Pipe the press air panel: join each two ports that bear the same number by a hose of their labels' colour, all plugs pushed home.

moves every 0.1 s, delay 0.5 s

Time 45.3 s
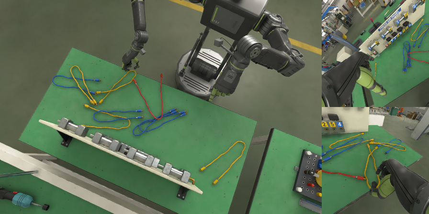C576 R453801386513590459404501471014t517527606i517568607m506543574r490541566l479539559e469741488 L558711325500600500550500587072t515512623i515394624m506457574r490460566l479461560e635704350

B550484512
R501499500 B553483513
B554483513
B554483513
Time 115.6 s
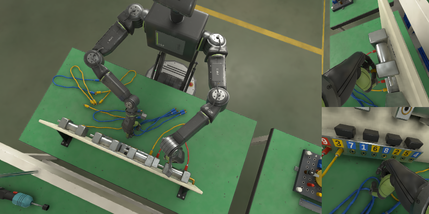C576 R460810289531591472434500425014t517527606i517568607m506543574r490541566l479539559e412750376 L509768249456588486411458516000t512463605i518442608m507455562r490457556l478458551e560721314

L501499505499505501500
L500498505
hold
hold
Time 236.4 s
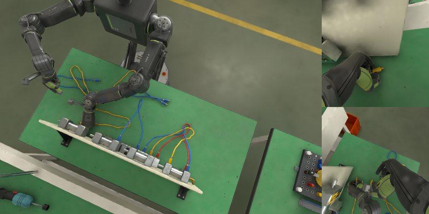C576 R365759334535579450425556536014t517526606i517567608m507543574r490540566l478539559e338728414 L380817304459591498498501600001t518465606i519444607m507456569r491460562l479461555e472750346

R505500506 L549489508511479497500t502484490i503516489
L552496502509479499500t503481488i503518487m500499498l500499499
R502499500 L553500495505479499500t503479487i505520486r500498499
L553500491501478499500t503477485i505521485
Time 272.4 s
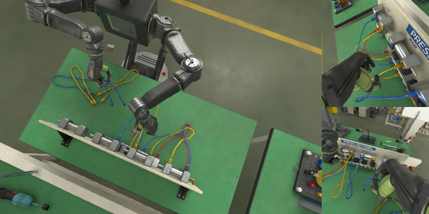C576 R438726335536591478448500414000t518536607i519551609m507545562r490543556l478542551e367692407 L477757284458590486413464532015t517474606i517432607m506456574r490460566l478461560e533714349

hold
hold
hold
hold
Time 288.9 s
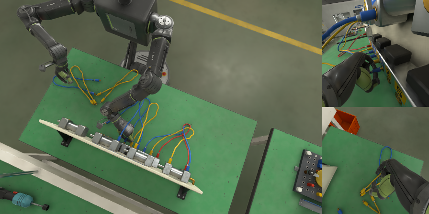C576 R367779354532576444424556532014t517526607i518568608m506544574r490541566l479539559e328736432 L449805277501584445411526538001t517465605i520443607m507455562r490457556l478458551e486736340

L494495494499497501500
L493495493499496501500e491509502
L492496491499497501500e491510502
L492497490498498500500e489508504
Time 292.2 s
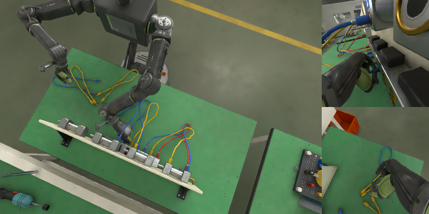C576 R367779354532576444424556533014t517526607i518568608m506544574r490541566l479539559e327736432 L447804275501583445411526538000t514463605i519442609m507455562r490457556l478458551e486737340

L501495504t502509501i498490499m500501509l501502506
L502490510t502510501i498490500r500501505
L504487522t500505500i499496500
L504487534t500501500l500500501
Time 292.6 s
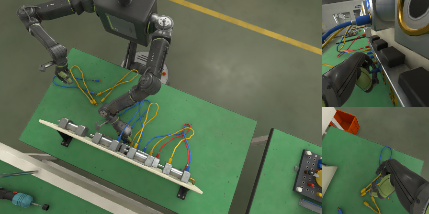C576 R367779354532576444424556532014t517526607i518568608m506544574r490541566l479539559e327736432 L447804275501583445411526537000t515464605i519442609m507455564r490458557l478459551e486738340

L495492540i500501500r500500501
L483497540500501501500i500501500
L470500535502506504500
L462501528504511507500
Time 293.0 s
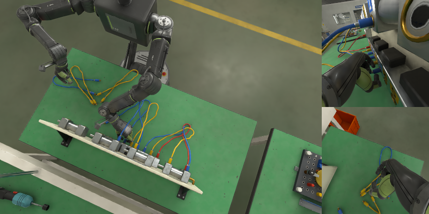C576 R367779354532576444424556532014t517526607i518568608m506544574r490541566l479539559e327736432 L447801278501583445411526538015t518474606i517431608m507457574r490460565l479461558e488734340

L459502526506515509500
L462505526507516510500
L470515522507516510500
L479525516507514508500
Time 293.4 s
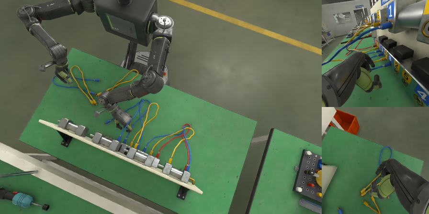C576 R367779354532576444424556532014t517526607i518568608m506544574r490541566l479539559e327736432 L442799295499583445412525539015t517474606i517432608m507457574r490460566l478461559e487732341

L490525508505510505500
L497518503502505503500
L501508501
hold
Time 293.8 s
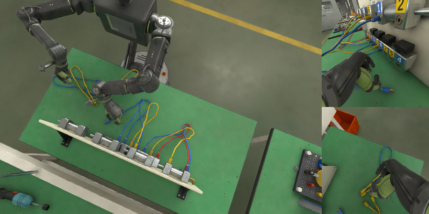C576 R367779354532576444424556532014t517526607i518568608m506544574r490541566l479539559e327736432 L424801306477586455420509559014t517474606i517432608m507457574r490460566l478461559e484733341

L502499500
L501499500
L501499500501501500500
L500500498501505499500
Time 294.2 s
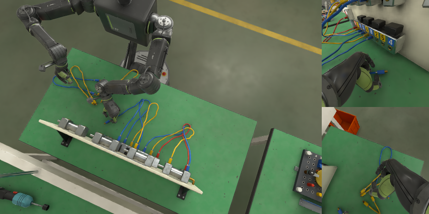C576 R367779354532576444424556532014t517526607i518568608m506544574r490541566l479539559e327736432 L419811310466587463428501569014t517474606i517432608m507457574r490460566l478461559e485737340

L500501496501509498500
L499502495502511497500
L499502495503512497500
L499501494503512497500
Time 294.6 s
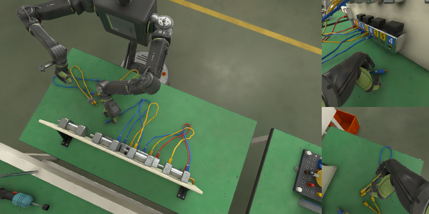C576 R367779354532576444424556532014t517526607i518568608m506544574r490541566l479539559e327736432 L419811310466587464428500570014t517474606i517432608m507457574r490460566l478461559e486737340

L500502495502511498500
L500505497501507499500
L500509500
L501510501
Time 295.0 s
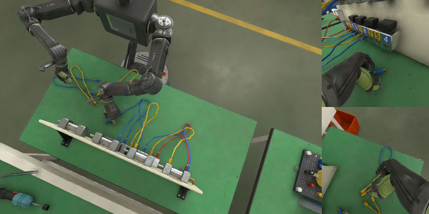C576 R367779354532576444424556532014t517526607i518568608m506544574r490541566l479539559e327736432 L418812308464589472440501580014t517474606i517432608m507457574r490460566l478461559e488736340

L501508501
L501504501
hold
hold
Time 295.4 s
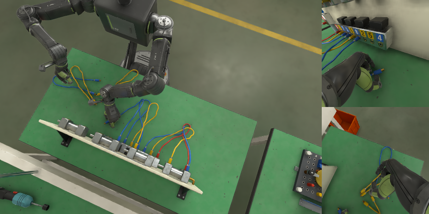C576 R367779354532576444424556532014t517526607i518568608m506544574r490541566l479539559e327736432 L418815306464591478449500586014t517474606i517432608m507457574r490460566l478461559e490737340

L500502502t500496500i501505500
L500502503
hold
L501502501t500498501i500504501
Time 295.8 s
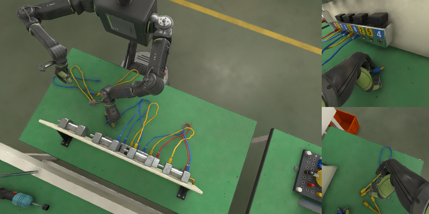C576 R367779354532576444424556532014t517526607i518568608m506544574r490541566l479539559e327736432 L418817306463590478449500586014t518473606i517432607m507457574r490460566l478461559e490738340

Li500504501
Lt499498501i500504501
Lt499497500i500505500
Lt499496500i500505500
Lt499500500i500501500
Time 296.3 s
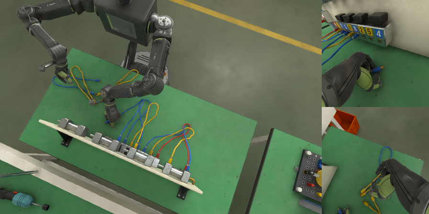C576 R367779354532576444424556532014t517526607i518568608m506544574r490541566l479539559e327736432 L418817307463590478449500586008t518470606i518437607m507457574r490460566l478461559e489738340

Lt501492496i502508495m500500498r500500499l501499499
R501499501 L501502501t502483490i504516489m500500497r500500497l501499498
R499503508 L501495501t503477486i505521485m500500497l501499497
R497507516501502501500 L502485500i504520486m500500497r500500497
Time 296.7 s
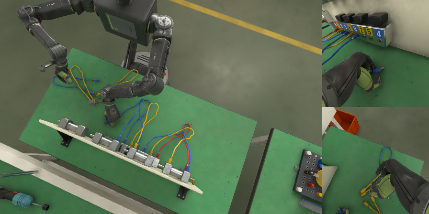C576 R367779354532576444424556532014t517526607i518568608m506544574r490541566l479539559e327736432 L418817307463590478448500586004t518468606i518442608m507457574r490460566l478461559e489738340

R496511525503508506500 L504469500502497502500t502479488i504520487m500500497r500500497l501500498
R494515533505513510500e500497502 L507458502504495503500t501483491i503516491m500500497r500500497l500500498
R494518537507516513500e502500495 L513452503505494503500t500488494i502513493m500500497r500500497l500500498
R493519538509518513500e503499491 L519451505507493503500t501489495i502512494m500500497r500499497l500500498e511484500
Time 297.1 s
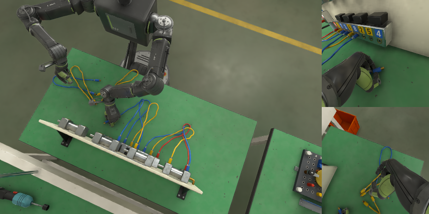C576 R367779355532576444424556532014t517526607i518568608m506544574r490541566l479539559e327737433 L418817307464590478449500586001t519466605i519443606m507457572r490460564l479461558e489738340

R492521537510519512500e506491488 L524451504507493504500m500500497r500499497l500499498e529474503
R492524538512519512500e506486485 L529456505507493504500t502487492i502514491m500500497r500499497l500499498e533473506
R492524537513519511500e509485482 L531454505507493504500t502484491i503516489e535475508
R492525535513519510500e510487480 L533456505507493504500t502482489i504518487m500499498r500499499l500499499
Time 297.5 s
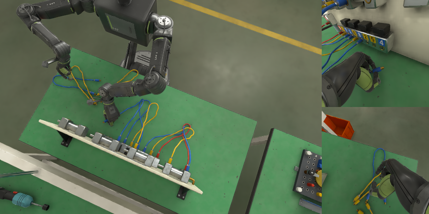C576 R363786366516582445424546546014t517526607i518568608m506544574r490541566l479539559e326737435 L419804307462590480444496583000t518465606i519443607m507457568r490460561l479460555e496728340

R493527530513518509500e511495478 L536460501506493504500t503480488i505520486l500499499
R495527525512516507500e509508481 L539463497506493504500t503478486i505522484m500499499r500499499
R497523516508511504500e505514488 L542467493507493505500r500499499
R499516508504505501500e502510494 L544470491506493505500t503479487i505520486
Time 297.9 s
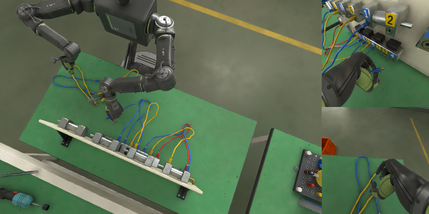C576 R359796383487590458434523571014t517526607i518568608m506544574r490541566l479539559e329732430 L430783309459590484436485575001t518465606i518443608m507457564r490459557l478459552e510718342

R500508503501502500500 L545475487506493504500t502483491i503516490m500499499r499499499l500499499
L547480484506493504500t502488494i503513493m500499498r499499498
L547485481506493505500t501491495i502510494m500499499
L547490478505492505500r500499500
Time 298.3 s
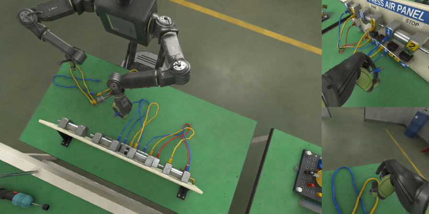C576 R355808396468593480452502588014t517526607i518568608m506544574r490541566l479539559e332733422 L446766309455588488430473566001t518465605i519443607m507455563r490458556l478458551e527713347

L545499473505492505500t501490495m500500501l501501501
L541508470505493505500
L535519468505493505500
L529525467504492505500
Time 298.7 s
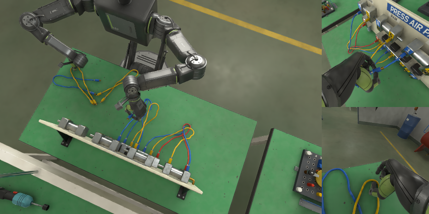C576 R355811397467593483455500589014t517526607i518568608m506544574r490541566l479539559e332735422 L465756303450586491426462556002t518465606i518443608m507454561r490457555l478457550e542715353

R500499501 L522525466504493505500t501489495i502512493
L515521467503494505500t502486493i503514491
L507513474502496503500t502484491i503516489
L500505484501497501500t503482489i504518487
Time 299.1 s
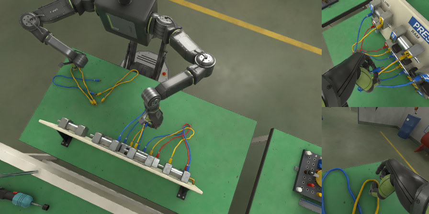C576 R355811397467593483455500589014t517526607i518568608m506544574r490541566l479539559e332735422 L484757290444582492424452544002t518465606i519443608m507454562r490456555l478458551e549721356

L498500493t502482490i504518488
L498499498t502487494i503514492m500500499l500499499
L499498500499500500500t501491496i502510494
L499498500m500501500
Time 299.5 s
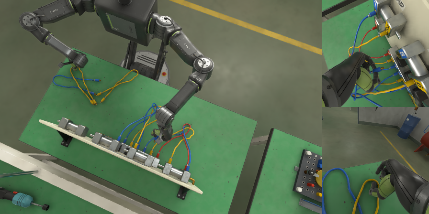C576 R355811397467593483455500589014t517526607i518568608m506544574r490541566l479539559e332735422 L493768275438578492424444533002t518465606i518443608m507454562r490456555l478458551e545725352

Li502511494l500501501
hold
hold
hold
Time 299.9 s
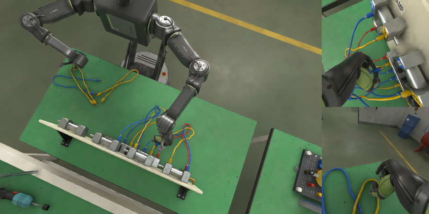C576 R355811397467593483455500589014t517526607i518568608m506544574r490541566l479539559e332734422 L493769272438578491424443532002t518465605i518443608m507454562r490456555l478458550e543725351

hold
R498500502 L499498503
hold
hold
hold
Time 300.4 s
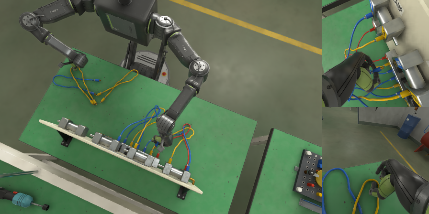C576 R355811397467593483455500589014t517526607i518568608m506544574r490541566l479539559e332735422 L492769271438578491424443532002t519466606i518443608m507455562r490456555l477458551e542725351

L497498495501501500500
L494497489502501499500
L492497486502501499500
L493497487502501499500
L495498489
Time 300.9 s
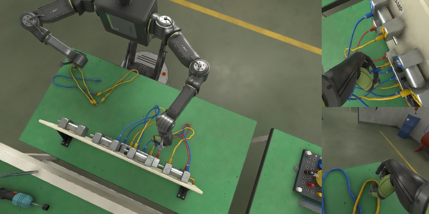C576 R355811397467593483455500589014t517526607i518568608m506544574r490541566l479539559e332735422 L492769272438578491424443532002t519466606i518443608m507455562r490456555l477458551e543725351

L495498491500500499500
L496498493
L496498494
L498498496
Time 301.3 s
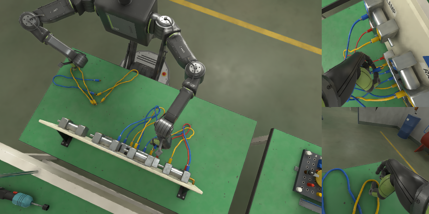C576 R355811397467593483455500589014t517526607i518568608m506544574r490541566l479539559e332735422 L490768267438579494424443531002t519466606i518443608m507455562r490456555l477458551e534724346

Lt501489495i503512492m500500501r500501500l501500500
Lt502487494i503515491
Lt502484492i504517489
Lt503481489i505519486
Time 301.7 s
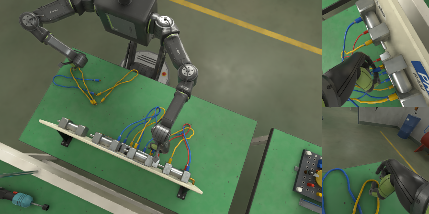C576 R355811397467593483455500589014t517526607i518568608m506544574r490541566l479539559e332735422 L488768262439579495423444531002t519466606i518443608m507455562r490456555l477458551e528724344

L497498500t503479487i505521484
L497497499500500500500t503478487
L496497497500499500500
L494497494501498500500t504479487
